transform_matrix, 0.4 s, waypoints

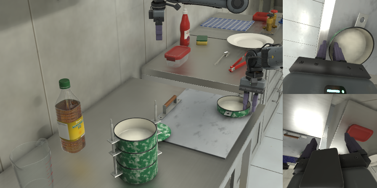R 523 -233 245, 0 0 -100, 0 -100 0, 94. L 156 117 35, 9 18 -98, 91 -41 0, 24. Base. Camera 509 1449 797, 6 -89 -46, -100 -5 -4
right matrix: 1.000 0.000 0.000 0.523 0.000 -1.000 0.000 -0.233 0.000 0.000 -1.000 0.245; gripper: 0.094
left matrix: 0.404 0.911 0.088 0.156 0.892 -0.413 0.185 0.117 0.204 0.004 -0.979 0.035; gripper: 0.024
base: 0.000 0.000 0.000

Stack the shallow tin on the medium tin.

left matrix: 0.405 0.910 0.087 0.156 0.892 -0.414 0.184 0.116 0.204 0.003 -0.979 0.035; gripper: 0.000
